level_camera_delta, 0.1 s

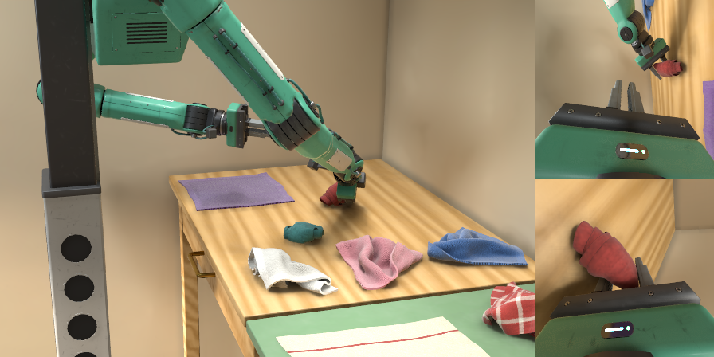R 226 674 2037, 16 63 76, 14 -78 61, 39. L 13 497 2016, 97 9 -21, -4 96 27, 12. Base. Camera 846, 0 30 95, 100 0 0

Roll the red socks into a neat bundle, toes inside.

R501499501499500501512 L501500500 B500500500
